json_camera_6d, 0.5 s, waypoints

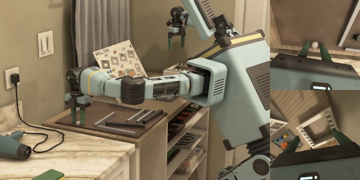R 255 -266 2638, 0 96 28, 69 -20 69, 110. L -254 139 1933, 0 96 28, 85 14 -50, 36. Base. Camera 706, 0 -96 -28
{"right": {"position": [0.255, -0.266, 2.638], "rotation": [-0.722, -0.198, 0.663, 0.692, -0.203, 0.693], "gripper": 0.110}, "left": {"position": [-0.254, 0.139, 1.933], "rotation": [0.521, -0.239, 0.819, 0.853, 0.142, -0.502], "gripper": 0.036}, "base": [0.000, 0.000, 0.000]}

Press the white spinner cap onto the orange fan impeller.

{"right": {"position": [0.255, -0.266, 2.638], "rotation": [-0.722, -0.198, 0.663, 0.692, -0.203, 0.693], "gripper": 0.110}, "left": {"position": [-0.254, 0.140, 1.933], "rotation": [0.522, -0.239, 0.819, 0.853, 0.143, -0.502], "gripper": 0.000}, "base": [0.000, 0.000, 0.000]}
